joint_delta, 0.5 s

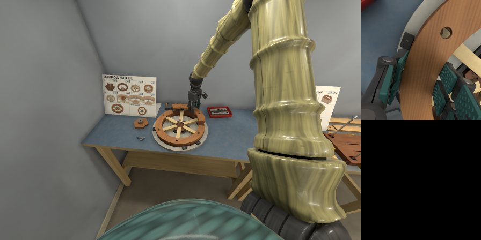R joints 137 20 -4 99 -20 -38 -22, 748 -421 84, -1 -1 -100, -35 93 0, 46. Torso joints 649. Base. Head -24 43. Camera 127 -35 645, 67 -30 -68, -41 -91 0

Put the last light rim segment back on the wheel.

R492505504498494510487490 B500500500
